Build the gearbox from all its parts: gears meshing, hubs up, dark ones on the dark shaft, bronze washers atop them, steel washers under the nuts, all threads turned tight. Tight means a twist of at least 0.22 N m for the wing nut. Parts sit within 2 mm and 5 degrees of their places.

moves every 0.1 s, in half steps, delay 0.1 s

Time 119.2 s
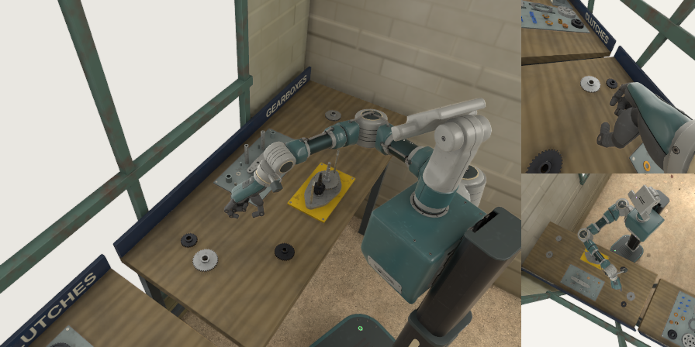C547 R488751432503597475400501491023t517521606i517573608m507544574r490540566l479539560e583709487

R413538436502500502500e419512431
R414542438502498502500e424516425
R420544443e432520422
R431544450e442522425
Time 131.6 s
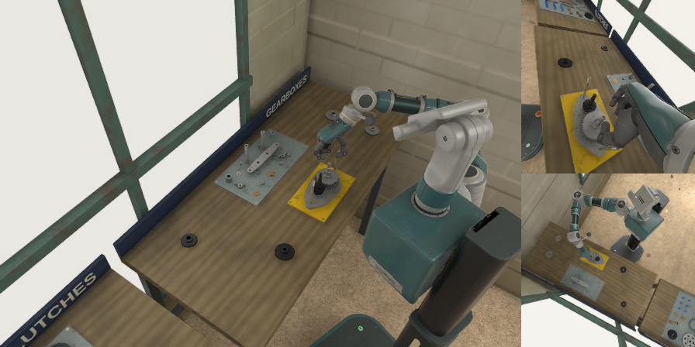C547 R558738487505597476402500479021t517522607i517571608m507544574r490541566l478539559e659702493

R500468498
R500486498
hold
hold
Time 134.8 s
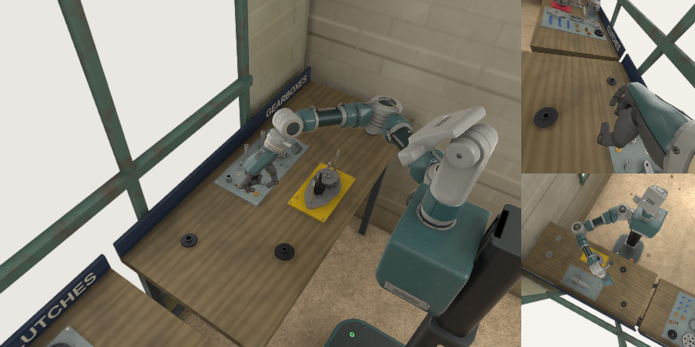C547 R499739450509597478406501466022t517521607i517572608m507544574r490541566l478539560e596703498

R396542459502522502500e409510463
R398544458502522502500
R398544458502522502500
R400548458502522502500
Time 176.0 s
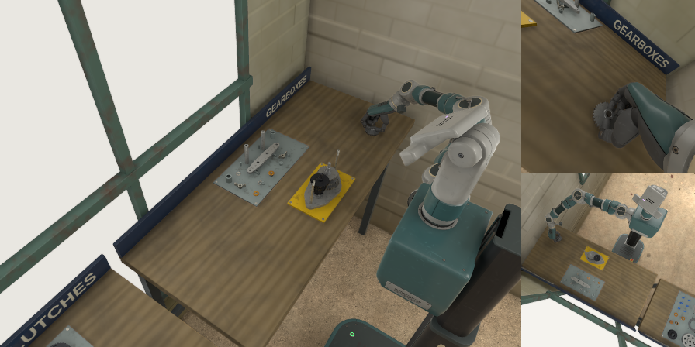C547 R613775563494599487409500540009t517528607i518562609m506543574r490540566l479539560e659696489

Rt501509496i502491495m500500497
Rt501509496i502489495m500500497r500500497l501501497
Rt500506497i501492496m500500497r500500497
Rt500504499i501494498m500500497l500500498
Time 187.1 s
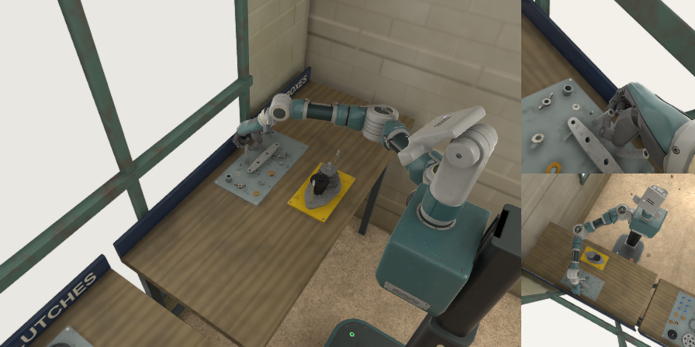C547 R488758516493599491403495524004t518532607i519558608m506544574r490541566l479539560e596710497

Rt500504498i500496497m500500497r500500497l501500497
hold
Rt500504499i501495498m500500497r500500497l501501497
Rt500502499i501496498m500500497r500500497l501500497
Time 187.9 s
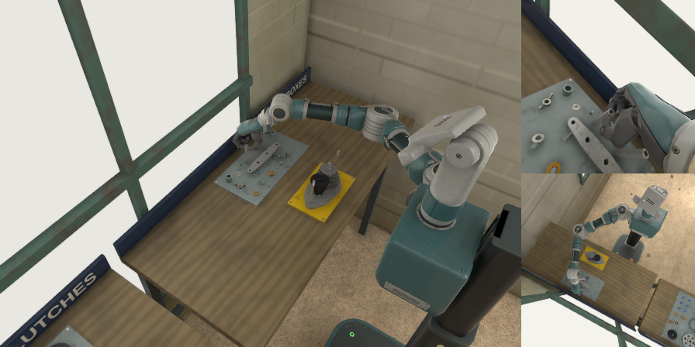C547 R488758516493599491403495524004t518533607i519559608m507544568r490541560l479540554e596710497

R500488498
R500478496
R503464496
R509454491
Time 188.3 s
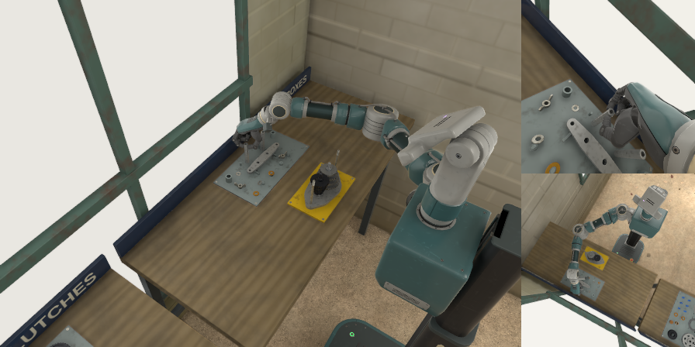C547 R487755516493599491403495524003t518533606i519559608m507544567r490541560l479540554e595709497

R529444472e532472512
R550440451
R569440435
R576444428
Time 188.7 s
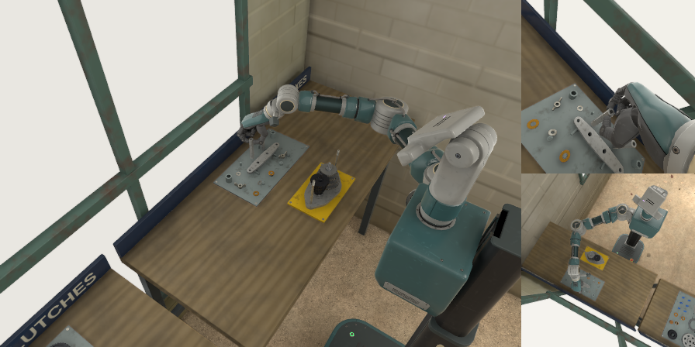C547 R492746511492599491403495524003t518533606i519559608m507544567r490541560l479540554e602704499

R579446424i500496498
R581448423t500502499i500495497l500500499
R583452423m500500499r500501498
R583454421t500503499m500500498l500501498
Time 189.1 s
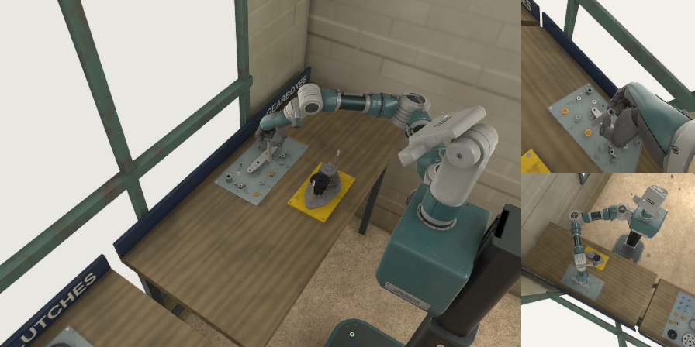C547 R508735497492599491403495524003t518533606i518558608m507544567r490541560l479540554e617701501

R583456421i501495497m500500497r500501498e572476495
R583458421r499501498l500501498
R585460421t500503498m500501498
R583464419
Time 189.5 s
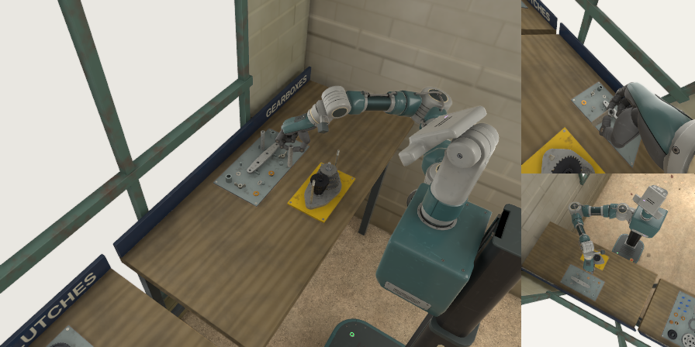C547 R527726480492599491403495524003t518533606i518558608m507544564r490543557l478542552e631696500

R577472424
R567484435
R547498456
R525510475
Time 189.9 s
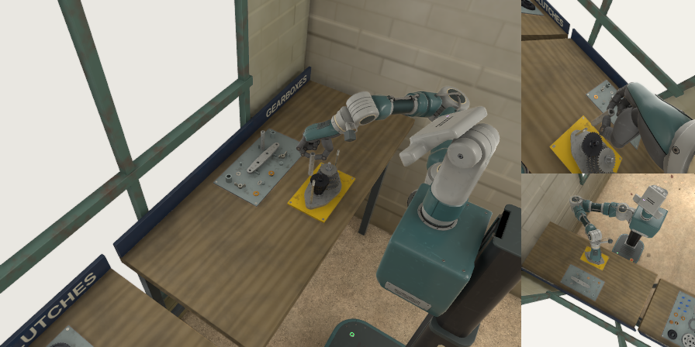C547 R541721467492599491403495524004t519533606i518558608m507545563r489543557l478542551e642694497

R508510487t499502499i501495498r500500499
Rt499501499i501497498m500500501r501500500l501500501
Rm500499503r500499502l501499502
Rr500499503
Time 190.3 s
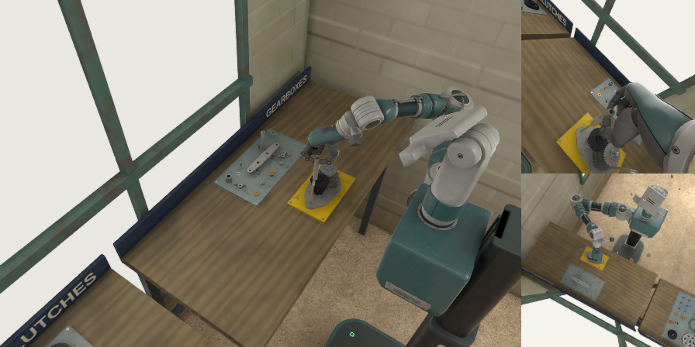C547 R543723465493599491403495524004t518533606i519559608m507545564r490543557l478542552e645694496

Rt499500500m500499503l500499502
hold
hold
hold
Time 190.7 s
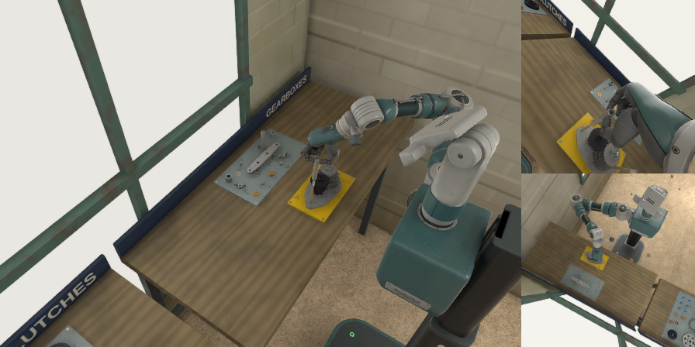C547 R543723465493599490403495524004t518533607i519559608m507544567r490542559l478540554e645694496

hold
R500504498502500502500
R500510498
R502514498502500502500
R502514498
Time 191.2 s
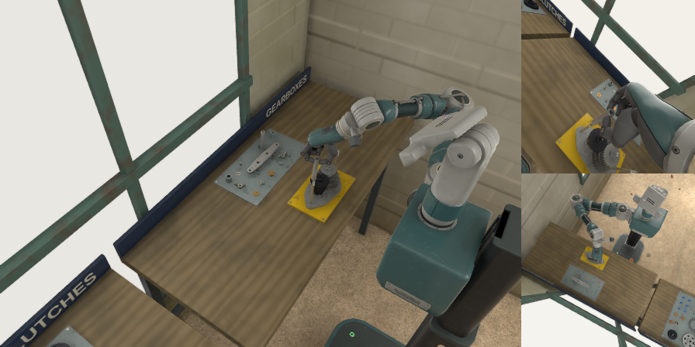C547 R543724465492599491403494524004t518532607i519559608m507544567r490542559l478540554e645694496

R502512498
R500510496
hold
Rt500502499i500497500m500500501r500500501l501500501
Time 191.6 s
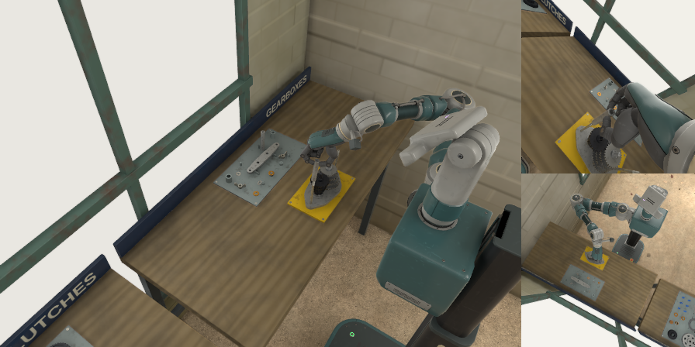C547 R543726465492599492403494524004t517533606i519558607m507544567r490542559l478540554e646695496

Rl501500500
Rt501503499i500496499m500500499r500500499
Rl500500499
R501510496t501503498i501495497m500500497r500501497l500501498
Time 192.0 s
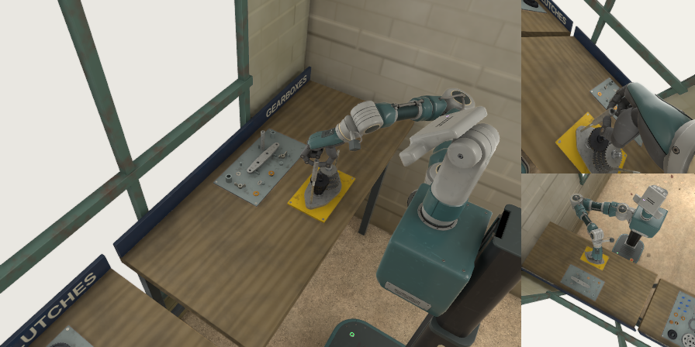C547 R543726465492599492403494524003t518533606i518558608m507544568r490542560l479540554e646695496

R500522496t500503498i501496498
R501544496t500501499i501497499m500501499r500500499
R500562498m500500501r500499501l500500501
R502578498m500500502r500499502
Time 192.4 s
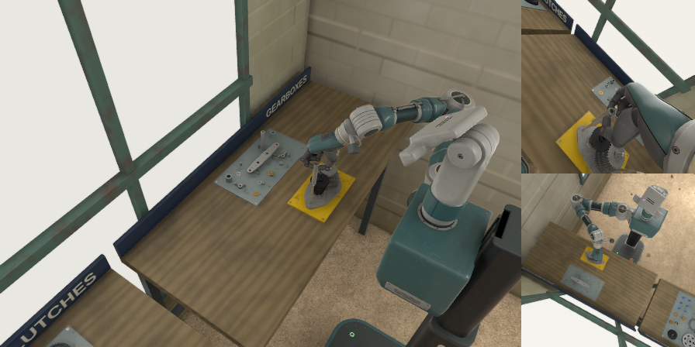C547 R543731465492599492403494524003t518533606i519558608m507544565r490542557l478541552e647696496

R500580498l501499502
R502576498
R502566498
R502550498
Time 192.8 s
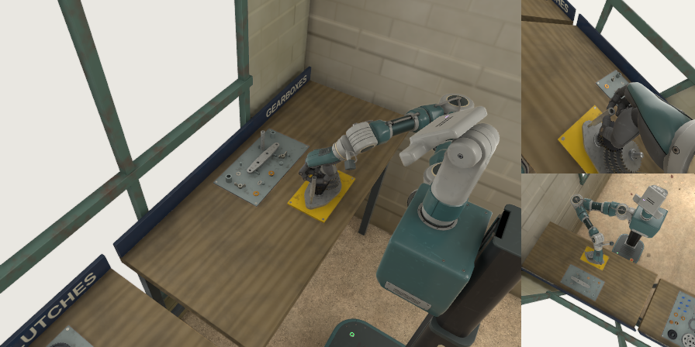C547 R543746465492599491403494524003t518533606i519558608m507544567r490541559l479540554e648699495

R500532496
R500518496
hold
hold
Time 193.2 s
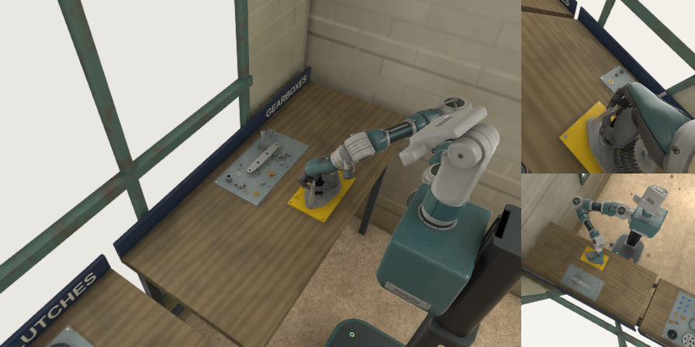C547 R543754465492599491403494524003t518533606i519558608m507544567r490541560l479540554e648701495

hold
Ri500498499m500500501
Rt501500500i500499500m500500501
Rt500499500i500501500m500500499
Rt500498500i500502500m500500499
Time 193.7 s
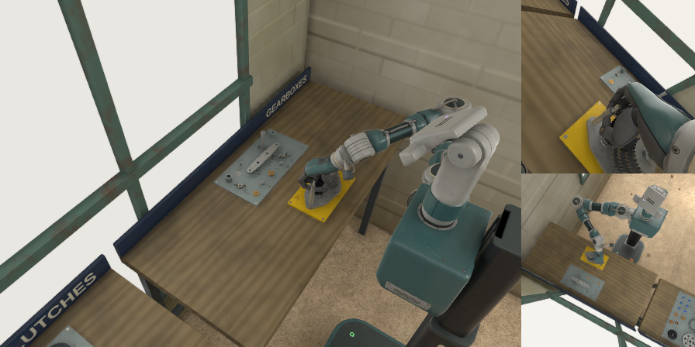C547 R543754465492599491403494524003t519533606i519559609m507544567r490541560l479540554e648701495

Rt500497500i500503499
Rt500496501i500503500
Rt499493502i499508500m500500503r500500502l500500502
Rt499495500i499507500m500500505r500498503
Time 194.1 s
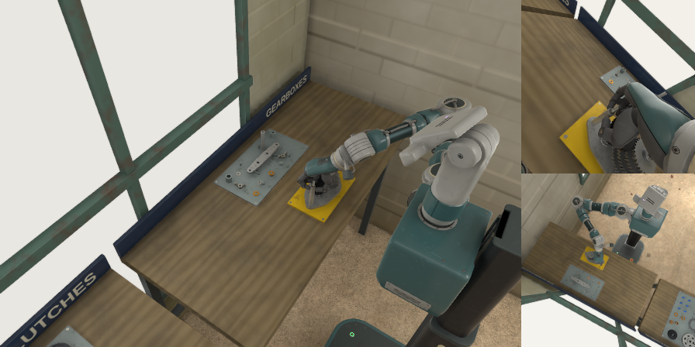C547 R543754465492599491403494524008t519530607i519562608m507544567r490541560l479540554e648701495

Rm500500506r500498503l500500503
Rt499500499r500499503
R500490498m500500503l500500502
R500474498r500500502
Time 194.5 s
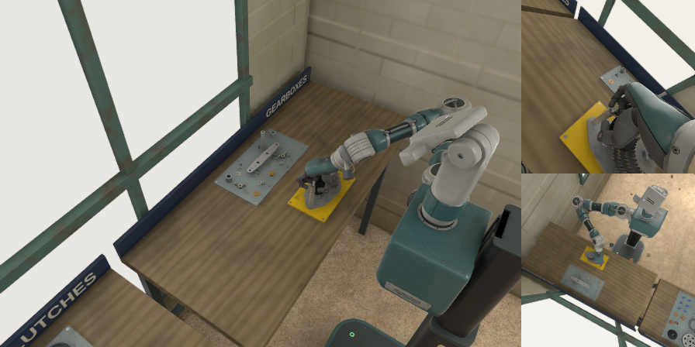C547 R543754465492599491403494524016t518525607i518568608m507544572r490540563l479540557e648701495

R500454498r500500502
R500436500l500499501
R488436518r500501501
R469454546e491486507
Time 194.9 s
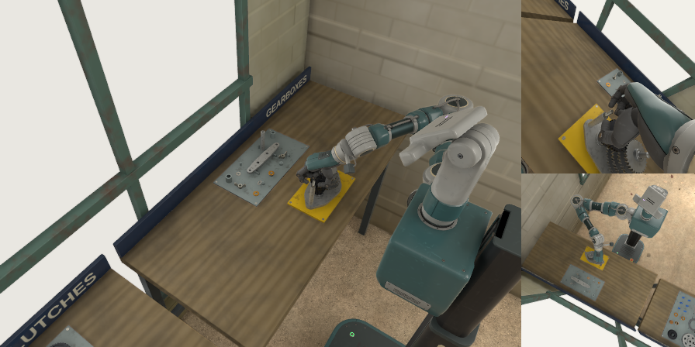C547 R543746465492599492403494524016t517525607i518569608m507544574r490540566l478540559e648699495

R453476574
R443490592
R440498598
R440500600
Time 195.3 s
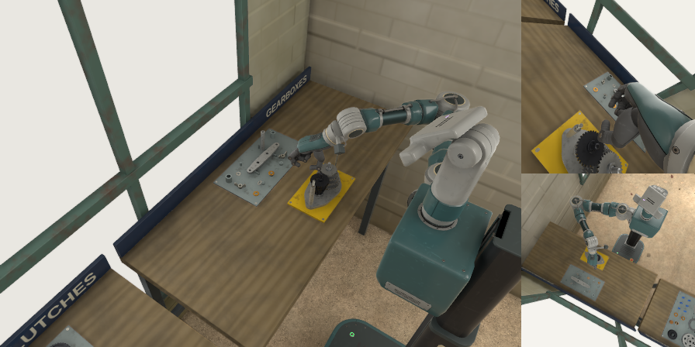C547 R535740478492599491403494524016t517525607i518569608m507544574r490540566l478539559e643698497

R440504602
R440506602500502500500
R438510602e435510510
R438510600e433510508
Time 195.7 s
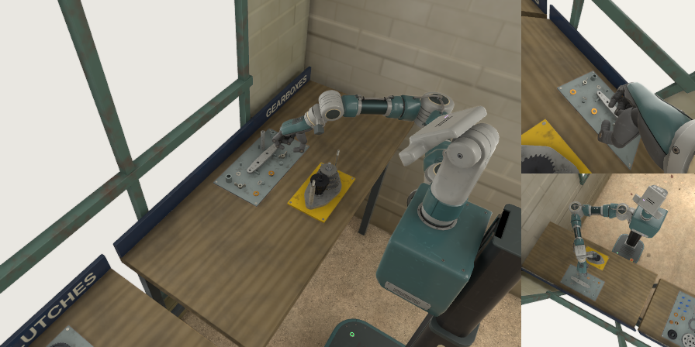C547 R523741499492599491403495524016t517525607i518569608m507544574r490540566l478539559e633700499

R440514600e424506507
R440518600502500500500
R443520596
R448526585
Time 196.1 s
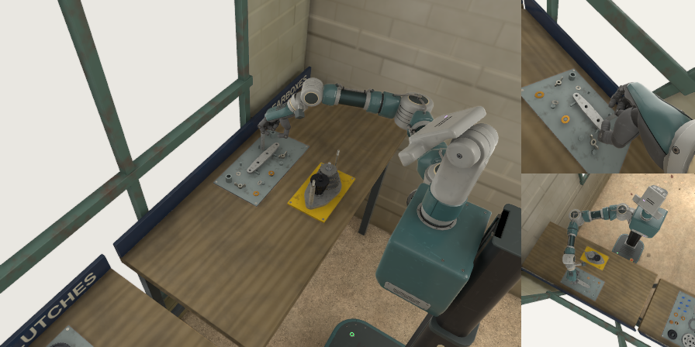C547 R510744520493599490403495524016t517525607i518569608m507544574r490540566l478539559e618702501

R461528561
R478528533
R493520511
R500510502
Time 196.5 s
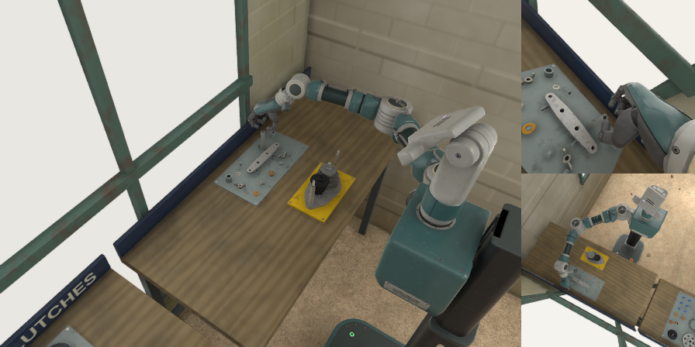C547 R502749533493599491403495524016t517525607i518569608m507544574r490540566l478539559e604705500

hold
R500498496500500500500
hold
hold
R502498498
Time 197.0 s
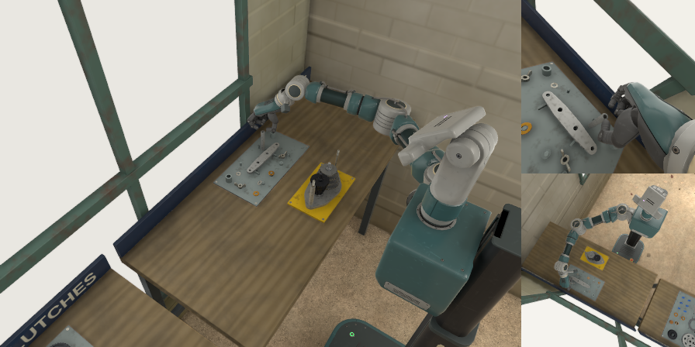C547 R502751534492599491403495524016t517525607i518569608m507544574r490540566l478539559e604706499

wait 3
R501514496
R501528496
R501534496
R502526498
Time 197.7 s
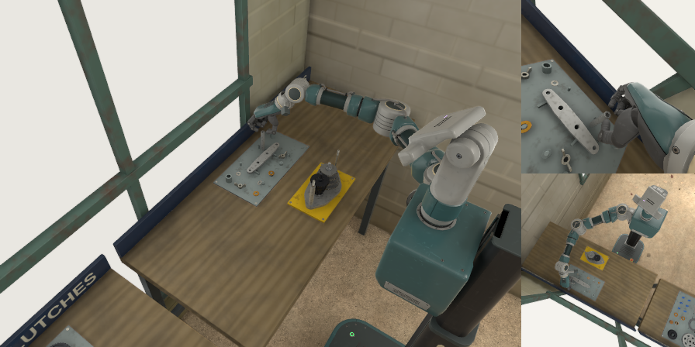C547 R502755534493599491403495524016t517525607i518569608m507544574r490540566l478539559e604707499

R502514498
hold
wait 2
Rt501505500i500495500
hold
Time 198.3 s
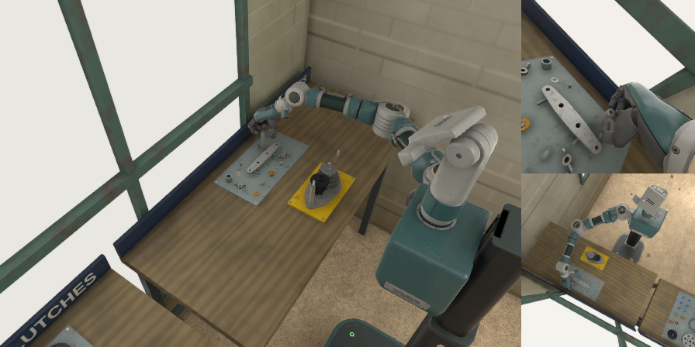C547 R502758534492599491403495524016t517525607i518569608m507544574r490540566l478539559e604709499

Ri500495500
Ri501494500
Rt500501500
Rt500502500i501494500
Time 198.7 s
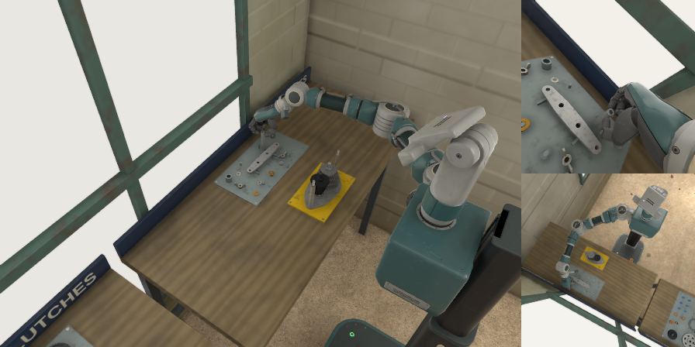C547 R502758534492599491403495524008t518530607i518563608m507544574r490540566l478539559e604709499

Rt499503500i500494500
Rt499504500i500494500
Rt500501498i500498498l501500500
Rt501503497i501497496m500500497r500500497l501500498
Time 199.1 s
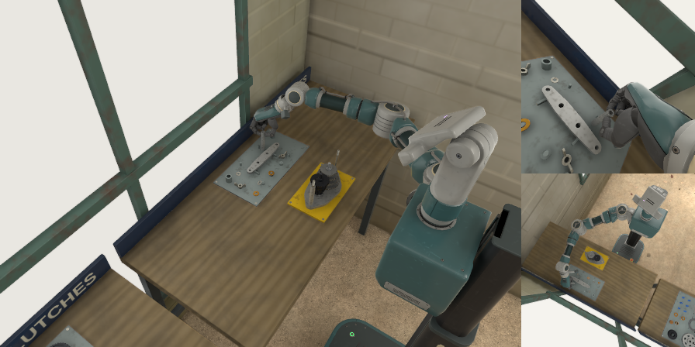C547 R502758534492599491403495524004t517532607i518557609m507544574r490540566l478539559e604708499

Rt501504497i501496496
Rt501505498i501495498m500500497r500500497l501500497
Ri501494498m500500497r500500497
Rm500500497r500500497l501500498
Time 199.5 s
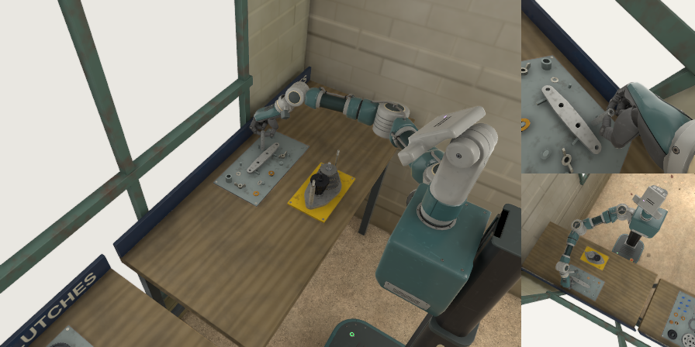C547 R502758535492599491403495524003t518533606i518558608m507544571r490540563l479539557e604709499

Rm500500497r500500497l500500498
R500496496
R500488496m500500497r500500497l500500498
R501478496
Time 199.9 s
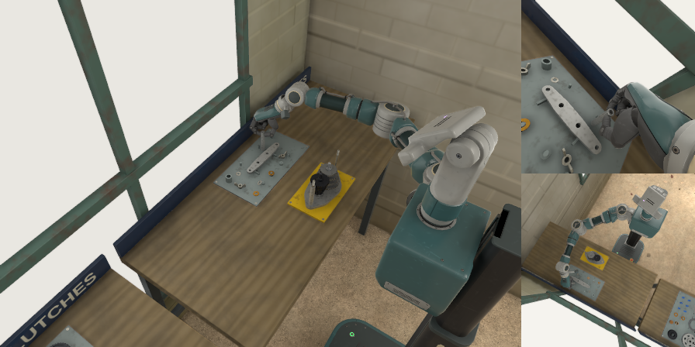C547 R502758534492599491403495524003t518533607i518558608m507544568r491540560l479539554e604709499

R503466496t499503498m500500497r500501498l500501498
R507456495
R528446482i501494497m500501498r499501499l500501499
R554440467e568470510
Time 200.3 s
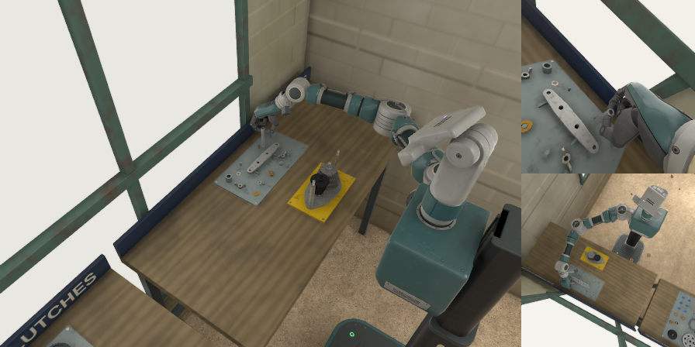C547 R503752534492599491403495524003t518533607i518558609m507544565r491541558l479540552e605706499

R579438456m500501499r499501499l500501499
R591440450
R594446448
R594448448r500501499
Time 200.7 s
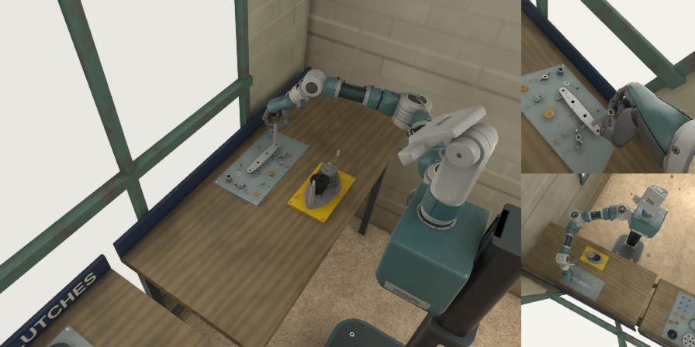C547 R516741527492599491403495524004t518533607i518558609m507545563r490542557l478541551e622701501

R594450446
R596452446
R598454444
R600456445
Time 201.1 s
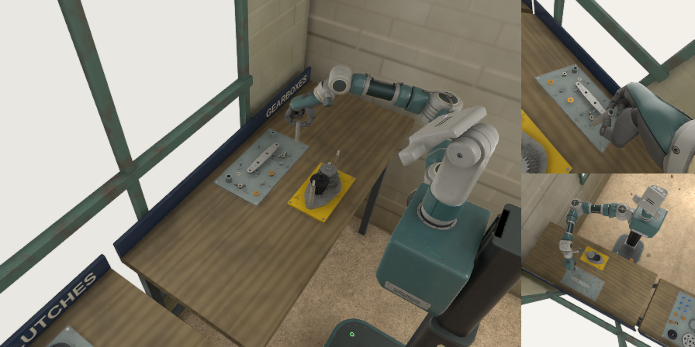C547 R535731517492599492403494524004t518533607i518558609m507545563r490542556l478541551e642697497

R600460443
R598464445
R590472448
R577482456
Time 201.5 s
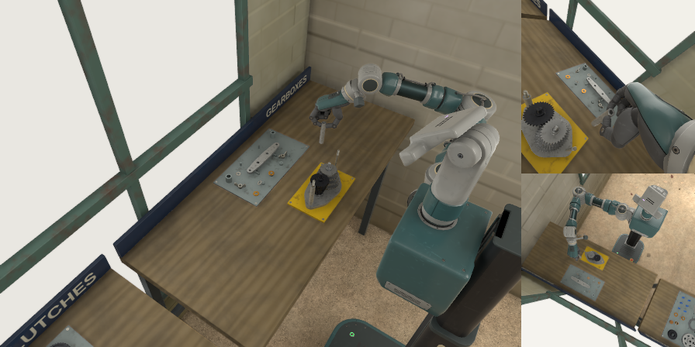C547 R555723506492599491403495525004t518533607i518558609m507545563r490542556l478541551e661692489

R553498469e554494461
R528508482e531502476
R509510493
hold
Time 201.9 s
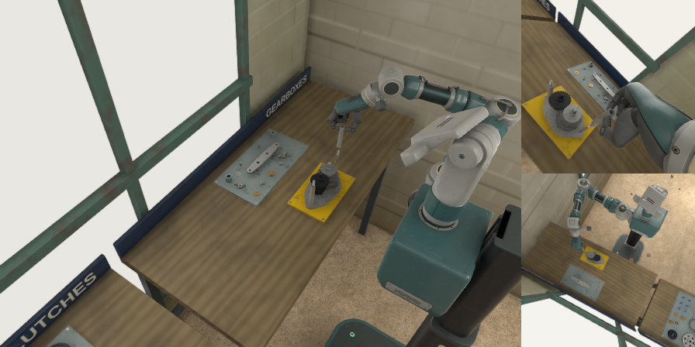C547 R566722500492599491403494524004t518533607i518558609m507545563r490542556l478541551e672690480

R500500498
hold
hold
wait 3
R500506496
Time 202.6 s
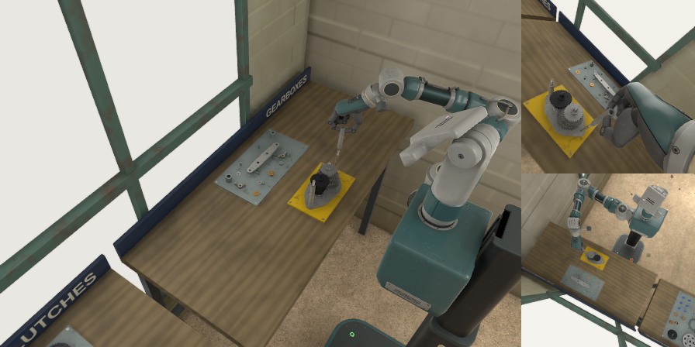C547 R567723500493599491403495524004t518533607i518558609m507545563r490542556l478541551e672690480

R500512496498500502500
R500514496
R500512498
R500510498
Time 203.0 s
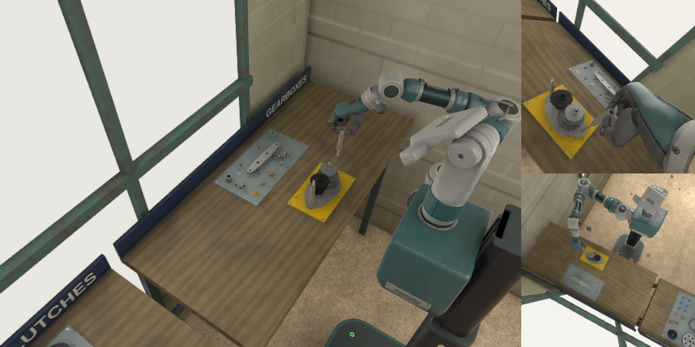C547 R566725500492599490403494524004t518533607i518558609m507545563r490542556l478541551e673690480

R500508498
R500504496
hold
hold
